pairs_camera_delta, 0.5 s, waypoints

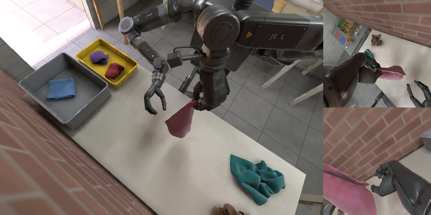R -10 10 706, 43 90 -9, -89 39 -25, 30, tips 15 25 125, 21 69 125, 4 70 125, -13 70 122, -27 72 109. L 109 -20 483, -18 21 96, -45 -88 11, 0, tips 22 -48 121, 24 -60 127, 4 -50 123, -13 -49 122, -27 -51 109. Base. Camera 892, 7 -42 -90

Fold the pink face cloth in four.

R: position x=+1 y=+1 z=+0 rotation rx=+0.1 ry=-0.1 rz=+0.0 grip=+1 thumb thumb_x=+0 thumb_y=-1 thumb_z=+0 index index_x=+0 index_y=+0 index_z=+0 middle middle_x=+0 middle_y=+0 middle_z=+0 ring ring_x=+0 ring_y=+1 ring_z=+0 little little_x=+0 little_y=+0 little_z=+0 | L: position x=+0 y=+0 z=+0 thumb thumb_x=-2 thumb_y=-24 thumb_z=-13 index index_x=-5 index_y=+24 index_z=-10 middle middle_x=+0 middle_y=+3 middle_z=-2 ring ring_x=+0 ring_y=+0 ring_z=+0 little little_x=+0 little_y=-1 little_z=+0 | base forward=+0 left=+0 turn_left=+0.0
